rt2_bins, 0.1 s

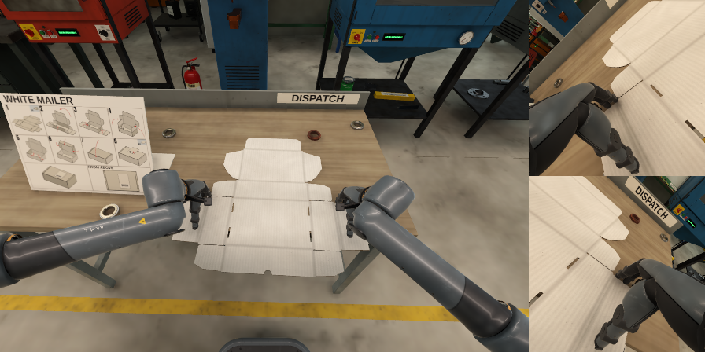R 473 -238 824, -13 1 -99, 99 -6 -13, 96, tips 17 -13 122, 29 106 123, 6 107 125, -18 107 121. L 497 191 823, -12 1 -99, -99 5 12, 96, tips 17 13 122, 29 -106 123, 6 -107 125, -18 -107 121. Base. Head 0 50. Camera 126 0 1415, 64 0 -77, 0 -100 0

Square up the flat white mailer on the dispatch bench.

0 130 126 135 128 128 129 0 128 128 128 128 128 128 128 128 128 128 128 128 129 129 135 128 128 127 0 128 128 128 128 128 128 128 128 128 128 128 128 128 128 128 128 128
